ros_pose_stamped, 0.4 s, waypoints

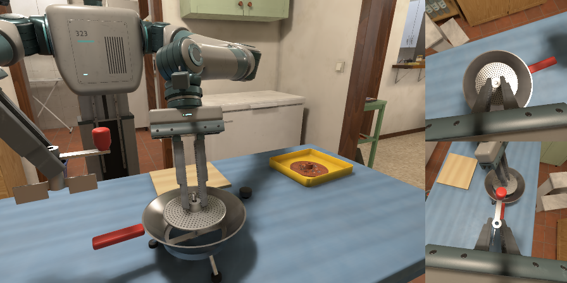R 751 -158 208, 1 47 -88, 100 -3 -1, 19. L 779 41 101, 39 -11 -91, -27 -96 0, 21. Base. Camera 1139 -117 346, -83 45 -32, 48 88 -1
right_pose: {position: {x: 0.7506, y: -0.1579, z: 0.2079}, orientation: {x: -0.698, y: -0.674, z: -0.171, w: 0.170}}
right_gripper: {position: 0.0193}
left_pose: {position: {x: 0.7790, y: 0.0410, z: 0.1010}, orientation: {x: 0.969, y: -0.133, z: 0.206, w: 0.027}}
left_gripper: {position: 0.0210}
base: {forward: 0.0000, left: 0.0000, turn_left: 0.000}

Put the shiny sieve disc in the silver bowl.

right_pose: {position: {x: 0.7504, y: -0.1569, z: 0.2086}, orientation: {x: -0.702, y: -0.670, z: -0.175, w: 0.168}}
right_gripper: {position: 0.0000}
left_pose: {position: {x: 0.7781, y: 0.0411, z: 0.0501}, orientation: {x: 0.969, y: -0.131, z: 0.208, w: 0.026}}
left_gripper: {position: 0.0000}
base: {forward: 0.0001, left: 0.0000, turn_left: 0.001}
